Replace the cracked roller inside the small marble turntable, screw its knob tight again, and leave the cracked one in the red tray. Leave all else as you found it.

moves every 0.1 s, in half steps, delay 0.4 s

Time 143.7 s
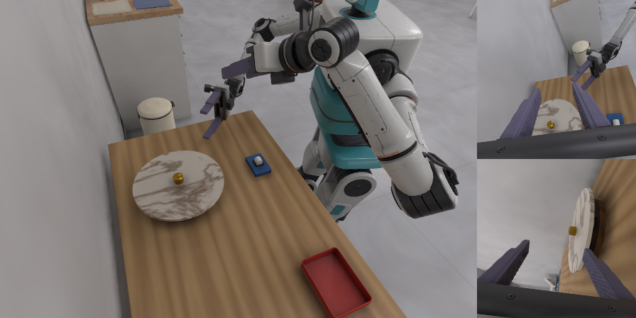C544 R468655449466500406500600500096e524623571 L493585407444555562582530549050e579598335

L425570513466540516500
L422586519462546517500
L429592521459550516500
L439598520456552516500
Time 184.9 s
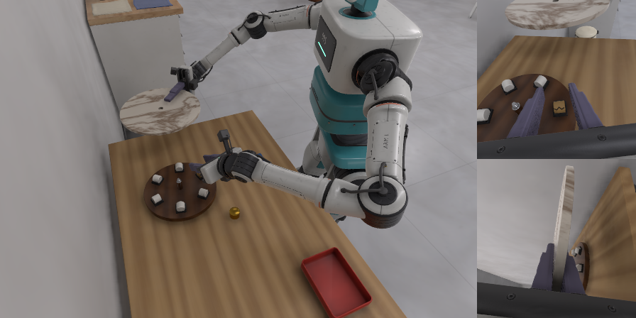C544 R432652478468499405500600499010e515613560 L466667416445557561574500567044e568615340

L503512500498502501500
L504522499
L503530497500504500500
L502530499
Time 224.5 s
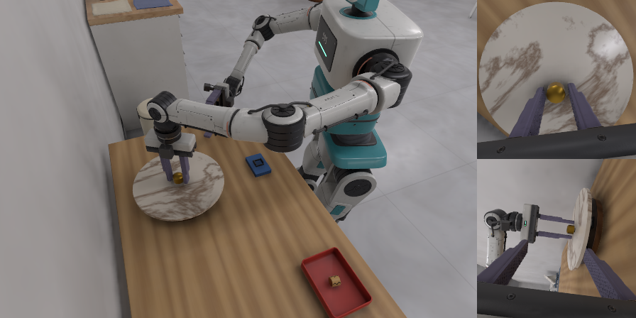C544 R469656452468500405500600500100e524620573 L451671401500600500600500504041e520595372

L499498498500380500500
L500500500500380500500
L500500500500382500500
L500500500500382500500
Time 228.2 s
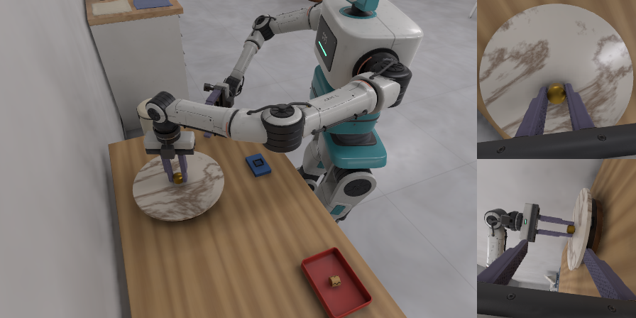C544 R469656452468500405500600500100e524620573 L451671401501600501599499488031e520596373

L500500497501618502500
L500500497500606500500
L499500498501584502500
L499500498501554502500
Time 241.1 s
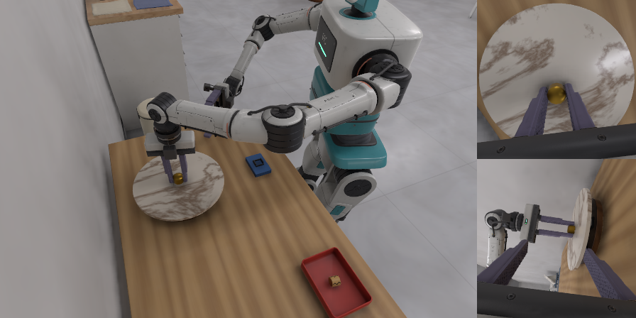C544 R469656452468500405500600500100e524620573 L451671401500600501600500500031e521596372

L500500497500618503500
L500500497500616503500
L499500498500596503500
L499500498500570500500
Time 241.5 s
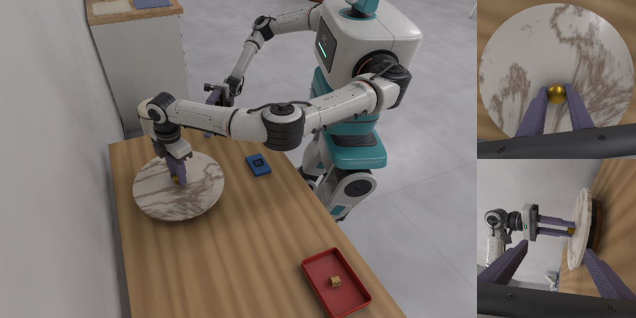C544 R469656452468500405500600500100e524621573 L452671401501600500563500422031e520595373

L499500498500540500500
hold
L502500499
hold
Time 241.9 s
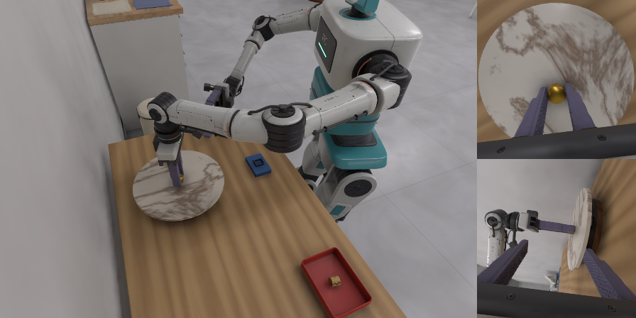C544 R469656452468500405500600500100e524620573 L451671401500600500488500401032e520596372

L502500499500502500525
hold
hold
hold
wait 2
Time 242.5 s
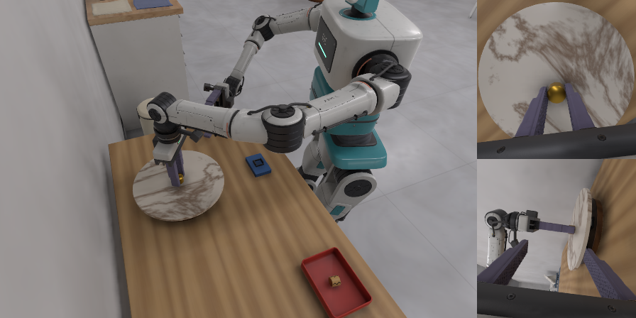C544 R469656452468500405500600500100e524621573 L451671401500600500482500402031e520596372

hold
L500494500500496500500
L500486500500490500500
L500474500500482500500
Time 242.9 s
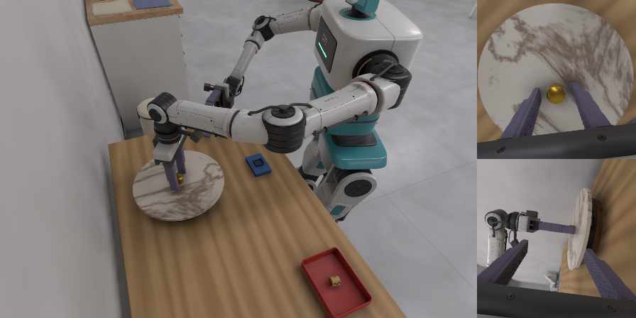C544 R469656452468500405500600500100e524621573 L451671401500600500481500402056e521596372

L503466500500472500500
L513458500500460500500
L527454501500448500500
L549452503500434500500
L568456506502424499500
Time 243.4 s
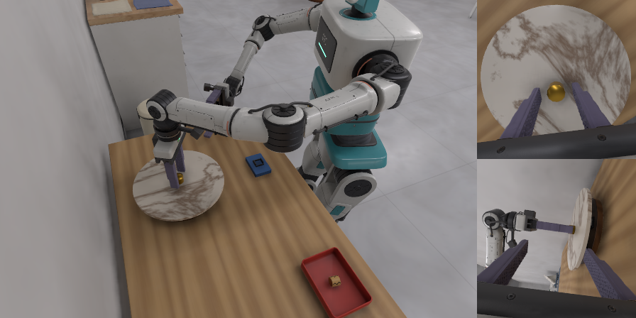C544 R469656452468500405500600500100e524621573 L451667401500600500491500400056e521593372

L575458505502422499500
L572464505502428499500e538480458
L556474505500446497500e528484471
L535484504500466497500e515486487
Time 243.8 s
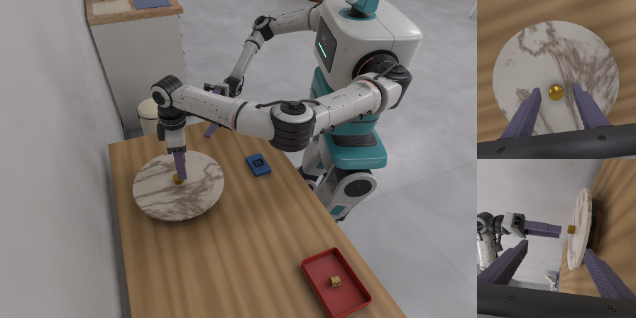C544 R469656452468500405500600500100e524620573 L459657401499600500533500406056e527589363

L515494503500482497500e505498496
Le502500499
hold
hold
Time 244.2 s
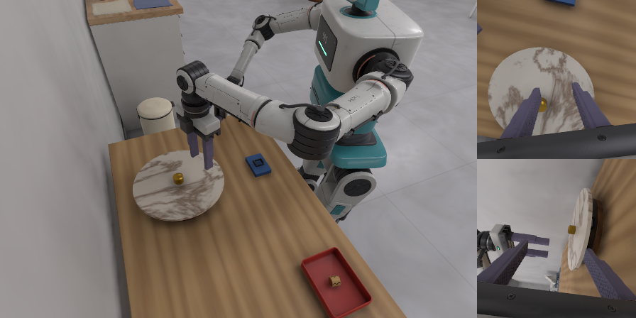C544 R469656452468500405500600500100e524620573 L473650402499600500572501431056e533585357

L500500500
hold
hold
hold
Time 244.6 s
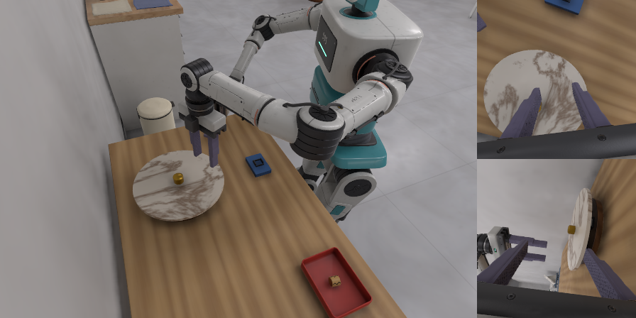C544 R469656452468500405500600500100e524620573 L474650403500600500576500435056e533585357

hold
hold
hold
hold
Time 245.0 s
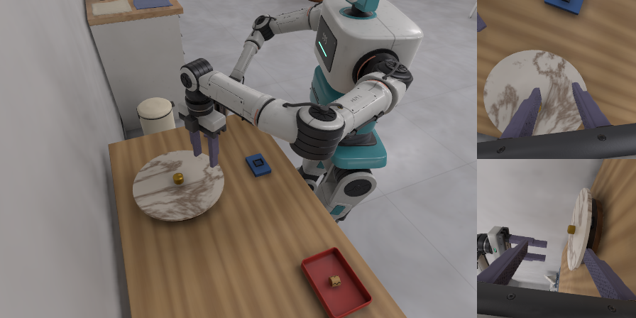C544 R469656452468500405500600500100e524620573 L474650403500600500576500434056e533585357

hold
hold
hold
hold
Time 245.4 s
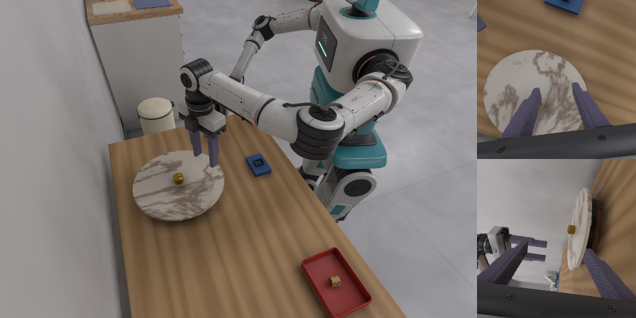C544 R469656452468500405500600500100e524620573 L474650403500600500576500434056e533585357

done
